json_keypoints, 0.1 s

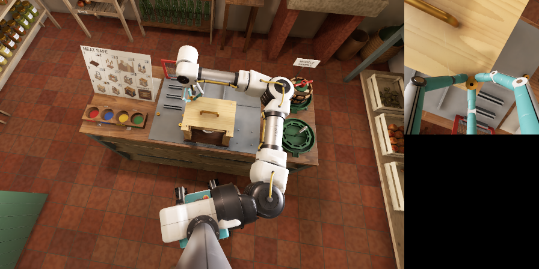R 593 -71 214, 1 0 -100, 43 90 0, 16, tips 0 -14 198, 12 7 199, -13 8 198. Base. Camera 54 -17 1072, 35 -7 -93, -21 -98 0
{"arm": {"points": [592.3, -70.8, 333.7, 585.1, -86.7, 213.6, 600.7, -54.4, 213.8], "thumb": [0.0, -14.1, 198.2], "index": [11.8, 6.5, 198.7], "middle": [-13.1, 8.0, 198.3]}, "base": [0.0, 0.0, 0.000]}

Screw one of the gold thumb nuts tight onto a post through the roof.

{"arm": {"points": [592.3, -71.4, 333.5, 584.0, -75.2, 213.4, 602.9, -65.9, 213.6], "thumb": [0.0, -7.2, 195.7], "index": [-1.1, 3.1, 194.1], "middle": [-0.2, -2.6, 192.5]}, "base": [0.0, -0.2, 0.000]}
